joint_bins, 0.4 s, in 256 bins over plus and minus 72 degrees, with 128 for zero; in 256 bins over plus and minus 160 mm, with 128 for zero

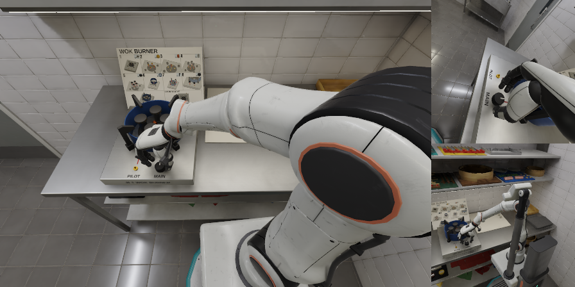R joints -32 -1 131 42 32 -83, 404 329 101, -3 1 -100, 41 91 0, 55, tips 22 29 177, 34 104 178, 9 105 178, -14 57 94, -30 56 84. Torso joints 512. Base. Camera 15 151 711, 60 -6 -80, -10 -100 0

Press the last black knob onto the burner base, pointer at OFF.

134 117 116 100 150 147 105 128 128 128 128 128 128 128 128 128 128 128 128 128 128 128 128 128 128 128
